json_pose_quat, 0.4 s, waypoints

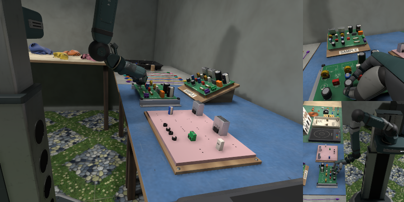R 217 -454 861, 63 -35 -70, -48 -87 0, 6, tips 15 31 124, 15 60 126, 7 44 66. Base. Camera -552 -303 1044, 91 -25 -33, -24 -97 8
{"arm": {"position": [0.217, -0.454, 0.861], "rotation": [0.097, 0.891, -0.231, 0.378], "gripper": 0.006, "thumb": [0.015, 0.031, 0.124], "index": [0.015, 0.060, 0.126], "middle": [0.007, 0.044, 0.066]}, "base": [0.000, 0.000, 0.000]}

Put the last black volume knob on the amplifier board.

{"arm": {"position": [0.217, -0.454, 0.859], "rotation": [0.097, 0.891, -0.230, 0.379], "gripper": 0.000, "thumb": [0.015, 0.039, 0.123], "index": [0.016, 0.053, 0.124]}}
